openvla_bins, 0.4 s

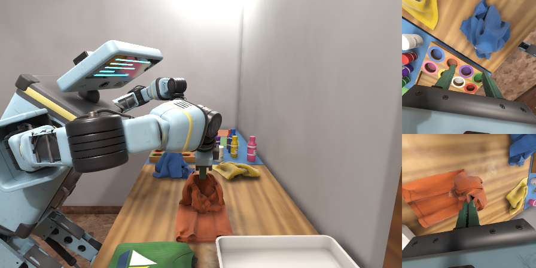R 5 127 850, -3 78 63, -2 -63 78, 2. L -116 -26 1315, -1 97 22, -93 7 -37, 60. Base. Camera 455, 2 -98 -22

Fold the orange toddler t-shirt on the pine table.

126 115 153 115 128 129 0 128 128 128 128 128 128 140 128 128 128
